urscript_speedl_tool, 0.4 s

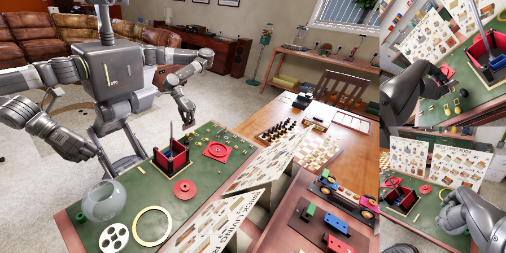R -286 439 434, 35 84 42, 78 -1 -63, 14, tips 15 26 124, 15 68 126, 6 43 74, -10 41 66, -21 39 59. L 21 533 754, 15 98 -11, -71 19 68, 0, tips 15 -38 124, 24 -52 125, 6 -53 125, -10 -42 56, -22 -42 51. Base. Camera 680, 4 59 80, 100 -7 0

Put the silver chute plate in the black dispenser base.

speedl(in_tool([-0.002, 0.000, 0.000, 0.00, 0.00, 0.00]), a=5) # right
rq_move(216) # right
set_thumb([0.000, 0.000, 0.000]) # right
set_index([0.000, 0.000, 0.000]) # right
set_middle([0.000, 0.000, 0.000]) # right
set_ring([0.000, 0.000, 0.000]) # right
set_little([0.000, 0.000, 0.000]) # right
speedl(in_tool([0.220, -0.007, -0.059, 0.18, 0.04, -0.01]), a=5) # left
rq_move(255) # left
set_thumb([0.000, 0.000, 0.000]) # left
set_index([0.000, 0.000, 0.000]) # left
set_middle([0.000, 0.000, 0.000]) # left
set_ring([0.000, 0.000, 0.000]) # left
set_little([0.000, 0.000, 0.000]) # left
set_base([0.000, 0.000, 0.000])
